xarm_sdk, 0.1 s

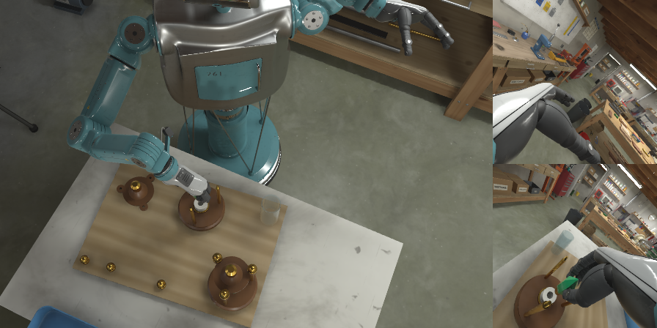R 510 -140 153, -2 4 -100, 61 79 1, 16, tips 14 29 125, 24 61 126, 6 57 125. L 382 424 499, 96 22 -15, 25 -94 23, 96, tips 15 12 123, 21 -106 124, 4 -106 125. Camera 1025 -99 1437, -41 7 -91, 16 99 0
right.set_servo_cartesian([509.7, -140.3, 153.4, 179.1, -2.5, 142.2])
right.set_gripper_position(138)
right.move_thumb(14.4, 28.6, 124.5)
right.move_index(24.3, 60.9, 125.8)
right.move_middle(5.9, 57.3, 125.1)
left.set_servo_cartesian([382.0, 423.7, 499.3, 123.6, -74.1, 70.2])
left.set_gripper_position(850)
left.move_thumb(15.1, 11.9, 123.1)
left.move_index(21.2, -105.6, 124.3)
left.move_middle(4.1, -106.2, 125.3)

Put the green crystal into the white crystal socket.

right.set_servo_cartesian([508.3, -137.8, 122.4, 178.9, -2.9, 143.8])
right.set_gripper_position(9)
right.move_thumb(17.2, 45.5, 119.7)
right.move_index(22.2, 50.4, 122.2)
right.move_middle(6.3, 51.5, 122.4)
left.set_servo_cartesian([382.0, 423.3, 499.5, 123.5, -74.1, 70.3])
